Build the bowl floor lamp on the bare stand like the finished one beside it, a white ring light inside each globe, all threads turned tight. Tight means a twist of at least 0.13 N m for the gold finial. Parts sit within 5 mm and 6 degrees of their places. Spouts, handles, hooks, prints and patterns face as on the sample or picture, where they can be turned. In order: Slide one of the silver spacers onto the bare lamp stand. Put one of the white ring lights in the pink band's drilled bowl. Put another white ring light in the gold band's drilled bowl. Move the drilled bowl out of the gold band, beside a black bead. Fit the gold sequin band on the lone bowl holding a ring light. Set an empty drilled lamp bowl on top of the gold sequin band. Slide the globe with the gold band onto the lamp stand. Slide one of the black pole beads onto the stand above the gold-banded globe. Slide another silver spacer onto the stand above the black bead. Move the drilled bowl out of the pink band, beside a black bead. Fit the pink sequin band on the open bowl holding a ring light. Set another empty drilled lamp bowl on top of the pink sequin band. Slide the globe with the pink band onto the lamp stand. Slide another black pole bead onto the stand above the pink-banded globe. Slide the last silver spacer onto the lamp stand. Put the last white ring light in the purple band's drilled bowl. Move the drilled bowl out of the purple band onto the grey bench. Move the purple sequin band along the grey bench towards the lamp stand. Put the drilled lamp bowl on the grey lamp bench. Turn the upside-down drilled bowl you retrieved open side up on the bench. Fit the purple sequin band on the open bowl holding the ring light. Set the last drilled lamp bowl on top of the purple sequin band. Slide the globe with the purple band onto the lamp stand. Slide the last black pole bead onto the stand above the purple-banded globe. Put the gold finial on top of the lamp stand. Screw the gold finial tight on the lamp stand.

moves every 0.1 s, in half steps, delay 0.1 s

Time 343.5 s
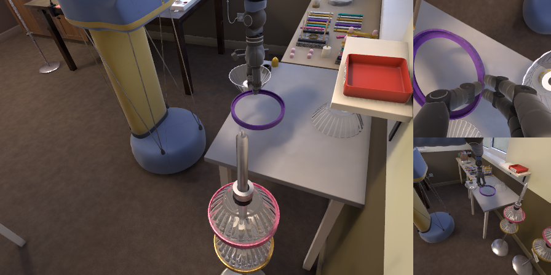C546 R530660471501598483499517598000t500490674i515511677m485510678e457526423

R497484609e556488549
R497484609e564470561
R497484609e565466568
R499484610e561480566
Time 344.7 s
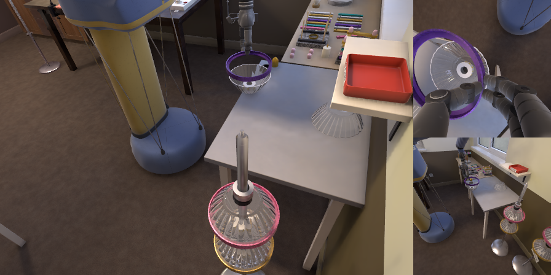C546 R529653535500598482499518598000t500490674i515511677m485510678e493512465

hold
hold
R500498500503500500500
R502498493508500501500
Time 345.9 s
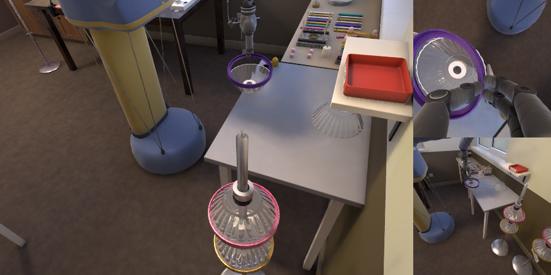C546 R530657534500600495499505600000t500490674i515511677m485510678e487519454

R499512517492500499500
R499518514487500501500
R499524511484500500500e535506552
R499524511483500499500
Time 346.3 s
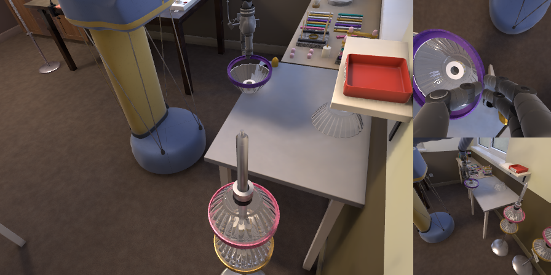C546 R530661536500599490499510599000t500490674i515511677m485510678e492520460

R501522510485500498500
R498520507486500499500
R498516504489500499500
R500510503492500499500t500516492i500485493m500484492
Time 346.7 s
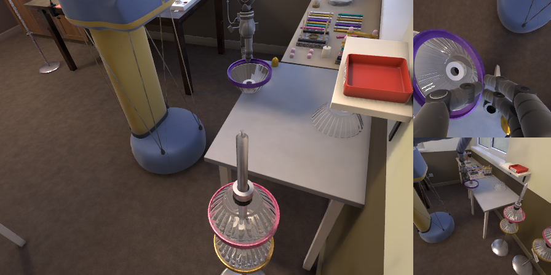C546 R530666537500598479499521598000t500490674i515511677m485510678e499522471

R499504501t500505498i500495498m500494498
Rt500499500i500501500m500501500
R499498501499500501500t500498500i500502500m500502500
Rt500497500i500503500m500503500
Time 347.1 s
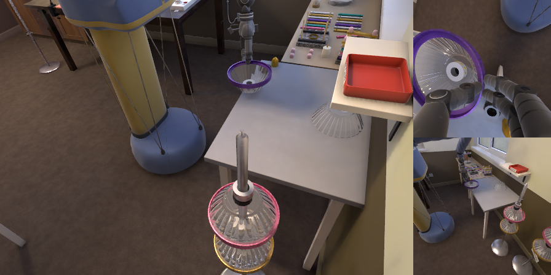C546 R530668537501597476499524597000t500489674i515512677m485511678e501523475

Rt500496500i500504500m500504500
Rt500487501i500510500m500512499
Rt500488502m500511500
Rt500492502i500507501
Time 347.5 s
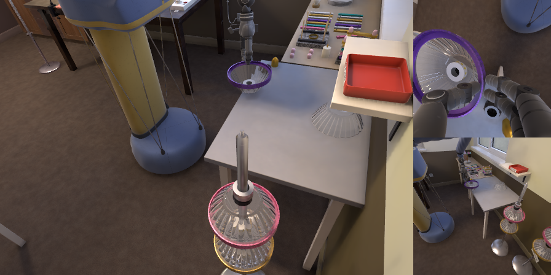C546 R530668537500597475499525597011t500483674i515517677m485516678e501523475

Rt500497501
Rt500499501i500502500
R500496503i500501500m500501500
R500494503
hold
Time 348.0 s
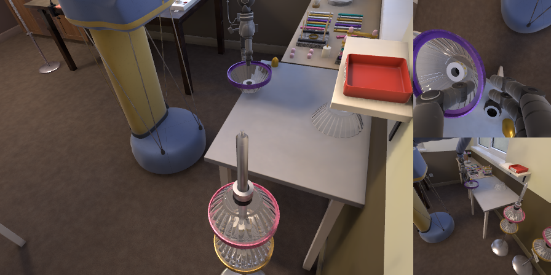C546 R530668537500597475499525597027t500475676i515524678m485524678e501523475

R499494501
R499494501
R500494503
R500494503
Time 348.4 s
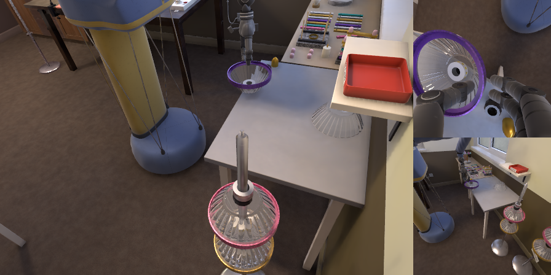C546 R530667537500597475499525597027t500474677i515524678m485524678e501522475

hold
hold
hold
R498486504
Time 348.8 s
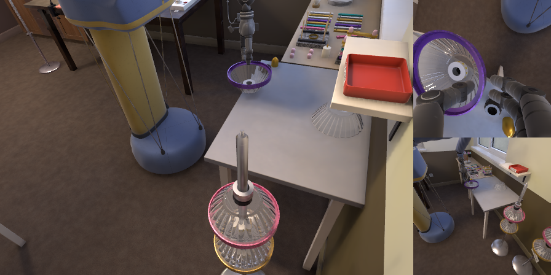C546 R530666537500597475499525597027t500474677i515524678m485524678e501522475

R498472504t500496500i500504500m500504500
R500460503t500489500i500511500m500511500e493458504
R501456499t500489500i500511500e492434515
R507454493500502497500e487440503
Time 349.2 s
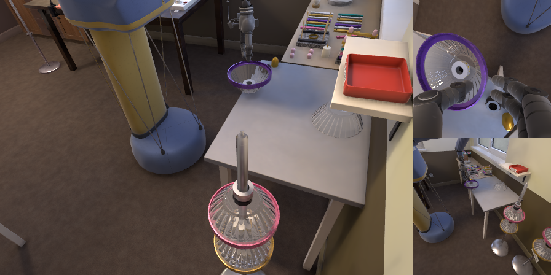C546 R530661537500597475499525597040t500468677i515530678m485530678e500518475

R515456484502502496500e481462482
R526470469503502497500e479480470
R538476453503504495500
R553484440505506490500
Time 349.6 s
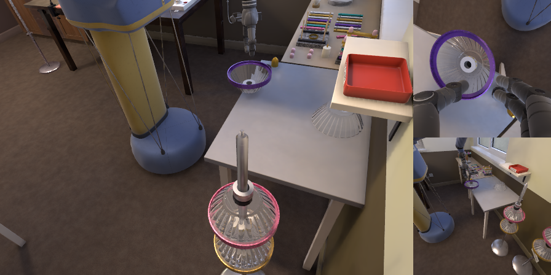C546 R534653532502597476501523597050t500463677i515536678m485535678e496507473

R563490429505506488500e462520427
R566496421505506488500
R566498421505506485500
R569496421505508482500
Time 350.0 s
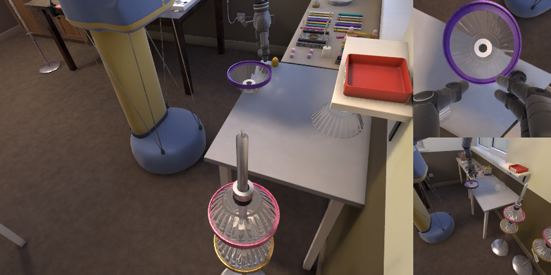C546 R548652516509598480508519598050t500463677i515536678m485535678e489509460

R567498422505508482500e462514445
R567498422505506482500e463514450
R569496421506506479500e463520450
R569494421506508479500e463520452
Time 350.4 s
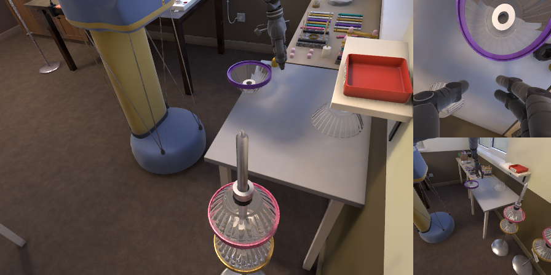C546 R563652499520597484515513598050t500463677i515536678m485535678e481511449

R567494422504506480500e469524458
R569492424504506480500e468522461
R570492422504506480500e472524466
R569492424504506480500e476526470
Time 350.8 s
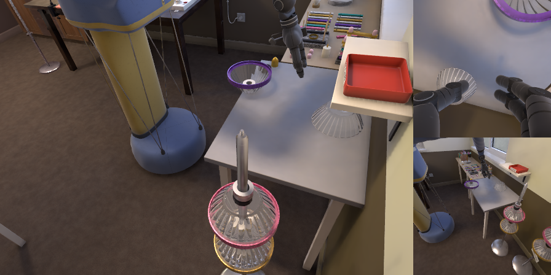C546 R578651482532594486522507597050t500463677i515536678m485535678e474515440

R569492424503504482500
R570494428501504483500
R568498432501504486500e498532491
R560506444501502489500e504530499
